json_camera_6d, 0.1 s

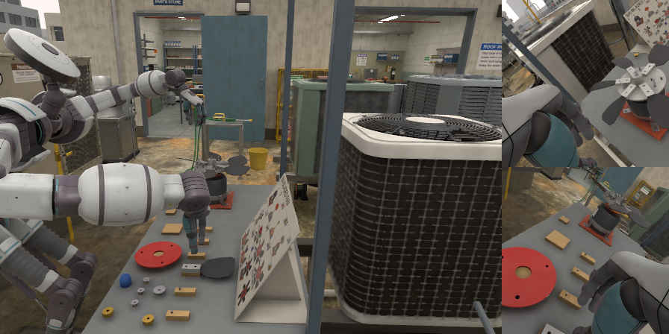R -169 235 998, -1 95 32, 2 -32 95, 32, tips 22 32 153, 33 84 155, 9 84 154. L -297 -237 1696, -1 95 31, -93 -12 34, 27, tips 21 -35 153, 34 -81 155, 9 -82 155. Base. Camera 637, 2 -95 -31
{"right": {"position": [-0.169, 0.235, 0.998], "rotation": [-1.000, -0.019, 0.020, 0.025, -0.315, 0.949], "gripper": 0.032, "thumb": [0.022, 0.032, 0.153], "index": [0.033, 0.084, 0.155], "middle": [0.009, 0.084, 0.154]}, "left": {"position": [-0.297, -0.237, 1.696], "rotation": [-0.361, 0.289, -0.887, -0.933, -0.122, 0.340], "gripper": 0.027, "thumb": [0.021, -0.035, 0.153], "index": [0.034, -0.081, 0.155], "middle": [0.009, -0.082, 0.155]}, "base": [0.000, 0.000, 0.000]}

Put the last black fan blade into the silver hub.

{"right": {"position": [-0.172, 0.266, 0.987], "rotation": [-1.000, -0.016, 0.012, 0.017, -0.314, 0.949], "gripper": 0.033, "thumb": [0.022, 0.032, 0.153], "index": [0.033, 0.085, 0.154], "middle": [0.009, 0.084, 0.154]}, "left": {"position": [-0.297, -0.237, 1.697], "rotation": [-0.361, 0.288, -0.887, -0.933, -0.124, 0.339], "gripper": 0.026, "thumb": [0.022, -0.035, 0.153], "index": [0.033, -0.081, 0.155], "middle": [0.009, -0.082, 0.155]}, "base": [0.000, 0.000, 0.000]}
